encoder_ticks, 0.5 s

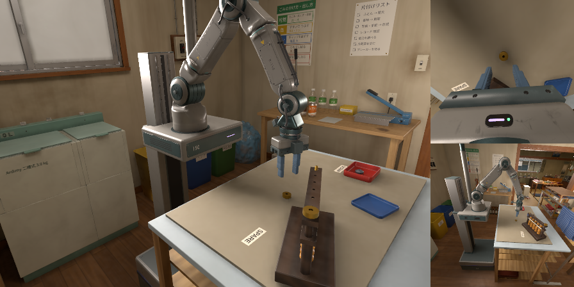R joints -4 37 0 116 -1 27 28, 511 34 112, 0 0 -100, 39 92 0, 46. Torso joints 598. Base. Camera 901 -669 489, -68 66 -33, 70 71 -4
1999,2469,2050,3366,2038,2357,2369,46,598,0,0,2048

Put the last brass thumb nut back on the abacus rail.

2003,2547,2065,3363,2004,2283,2306,46,598,0,0,2048
